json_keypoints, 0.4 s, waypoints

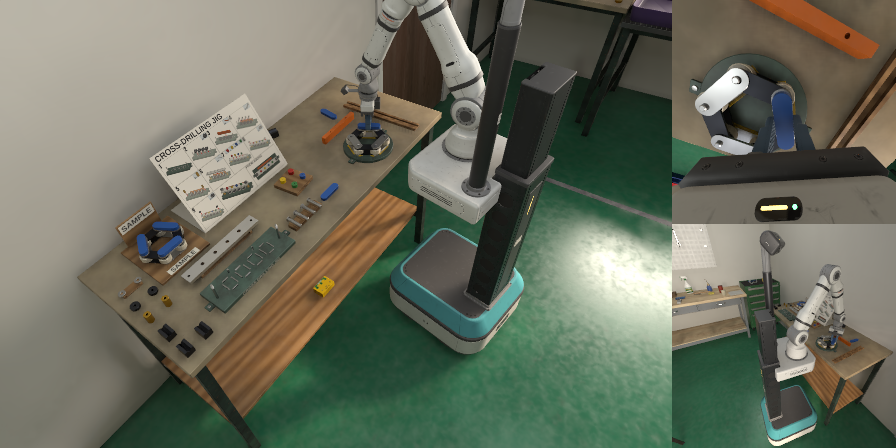R 450 72 68, 1 0 -100, 60 -80 0, 25. Base. Camera -546 1135 1136, 51 -43 -75, -71 -70 -8
{"arm": {"points": [448.8, 71.3, 188.0, 436.3, 89.5, 67.9, 463.4, 53.7, 68.1]}, "base": [0.0, 0.0, 0.000]}

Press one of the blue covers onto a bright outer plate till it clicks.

{"arm": {"points": [448.9, 71.3, 179.9, 439.0, 86.1, 59.9, 460.8, 57.1, 60.0]}}
